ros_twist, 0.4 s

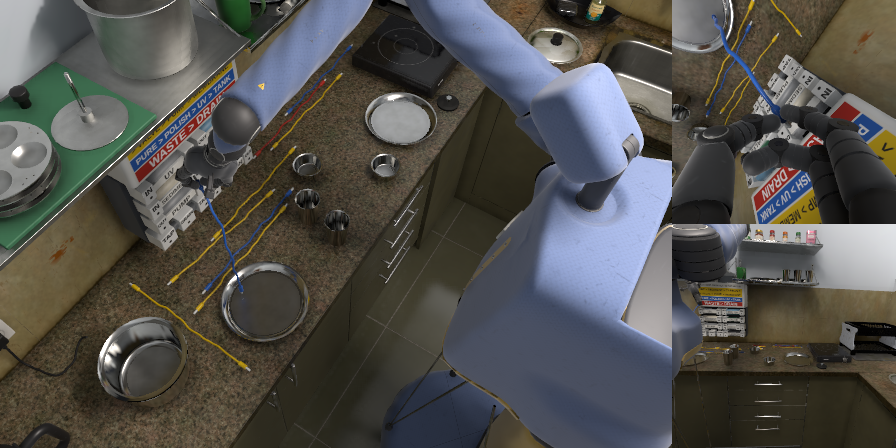R 831 141 427, 53 -3 -85, 73 52 44, 0, tips 0 -16 171, 15 4 173, -15 -26 119. Base. Camera 105 672 1502, 30 -47 -83, -84 -54 0

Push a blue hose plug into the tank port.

twist: {linear: {x: 0.017, y: -0.011, z: -0.032}, angular: {x: -0.01, y: 0.01, z: 0.01}}
gripper: {position: 0.000}
thumb: {thumb_x: 0.000, thumb_y: 0.000, thumb_z: 0.000}
index: {index_x: 0.000, index_y: 0.000, index_z: 0.000}
middle: {middle_x: 0.000, middle_y: 0.000, middle_z: 0.000}
cmd_vel: {linear: {x: 0.000, y: 0.000}, angular: {z: 0.000}}
